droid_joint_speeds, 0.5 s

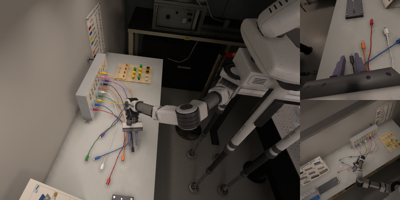R joints -53 99 119 98 110 98 -148, 707 240 862, -14 69 -70, 98 20 0, 29. Torso joints 679. Base. Camera 646 717 1760, 0 -67 -74, -99 -9 9

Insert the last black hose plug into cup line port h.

[0.00, -0.03, 0.03, -0.01, 0.03, -0.02, -0.01, 0.74, 0.000, 0.000, 0.000, 0.000]
